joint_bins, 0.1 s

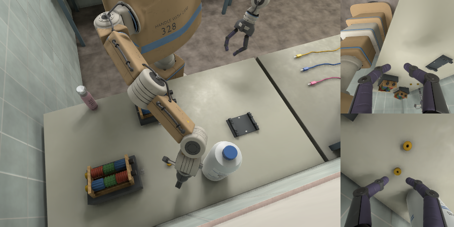R joints 97 21 -142 36 -60 43 7, 518 -423 68, 0 1 -100, -28 96 1, 38, tips 0 -28 146, 0 27 147. L joints 105 52 -100 130 -58 12 -8, 308 168 159, -1 -45 -89, 100 -2 0, 29, tips 0 23 146, 0 -22 146. Torso joints 538. Base. Camera 568 -555 882, -30 33 -90, 73 68 0

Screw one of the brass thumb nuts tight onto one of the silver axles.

128 128 128 128 128 127 128 77 128 128 128 128 128 128 128 128 128 128 128 128 128 58 128 128 128 128 128 128 128 128 128 128
